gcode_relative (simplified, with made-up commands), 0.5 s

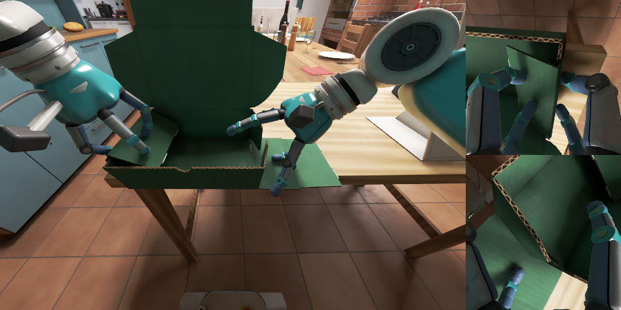R 393 -54 812, 10 65 -75, 99 0 13, 126, tips 0 -98 105, 72 0 124, 0 94 109, -46 0 119. L 381 177 843, 22 -19 -96, -70 66 -29, 41, tips 0 34 123, 36 0 121, 0 -21 120, -30 0 123. Base. Head 0 43. Camera 159 0 1012, 73 0 -68, 0 -100 0

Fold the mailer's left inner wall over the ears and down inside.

T1 G91 G1 X25.4 Y-29.4 Z9.0 A-0.2 B5.5 C17.6 S126.1
T1 M100 (thumb) 0.0 1.6 0.7
T1 M100 (middle) 0.0 -1.1 1.1
T1 M100 (ring) -0.2 0.0 1.1
T2 G91 G1 X0.0 Y0.0 Z0.0 A0.0 B0.0 C0.0 S43.0
T2 M100 (thumb) 0.0 3.3 0.6
T2 M100 (index) 4.9 -0.5 0.4
T2 M100 (middle) 0.0 -3.5 0.5
T2 M100 (ring) -5.5 -0.5 1.0
